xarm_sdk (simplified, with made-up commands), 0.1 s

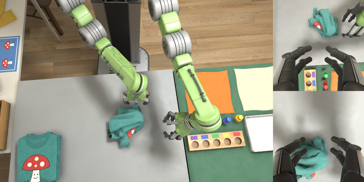R 458 127 92, -1 -1 -100, 0 100 -1, 70, tips 18 -43 147, 18 43 146, -18 43 146, -18 -43 146. L 616 276 212, 0 -41 -91, -100 -3 2, 37, tips 18 27 146, 18 -26 146, -18 -26 146, -18 26 146. Base. Camera 773 134 1179, -32 -1 -95, -3 100 0
right.set_servo_cartesian([457.6, 127.1, 92.4, -179.7, -0.3, 179.9])
right.set_gripper_position(469)
right.move_thumb(18.4, -42.9, 146.9)
right.move_index(18.4, 42.6, 146.5)
right.move_middle(-18.4, 42.6, 146.5)
right.move_ring(-18.4, -42.6, 146.5)
left.set_servo_cartesian([616.0, 276.5, 211.7, 178.9, -24.1, -87.6])
left.set_gripper_position(251)
left.move_thumb(18.4, 26.7, 146.4)
left.move_index(18.4, -26.4, 146.1)
left.move_middle(-18.4, -26.4, 146.1)
left.move_ring(-18.4, 26.4, 146.1)
base.move(0.0, 0.0, 0.0)

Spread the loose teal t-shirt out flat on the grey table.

right.set_servo_cartesian([459.0, 127.3, 77.4, -180.1, -0.1, 180.0])
right.set_gripper_position(472)
right.move_thumb(18.4, -43.1, 146.9)
right.move_index(18.4, 43.3, 146.0)
right.move_middle(-18.4, 43.3, 146.0)
right.move_ring(-18.4, -43.3, 146.0)
left.set_servo_cartesian([619.9, 271.5, 209.4, 179.9, -25.2, -90.0])
left.move_thumb(18.4, 26.7, 146.0)
left.move_index(18.4, -26.8, 146.2)
left.move_middle(-18.4, -26.8, 146.2)
left.move_ring(-18.4, 26.8, 146.2)
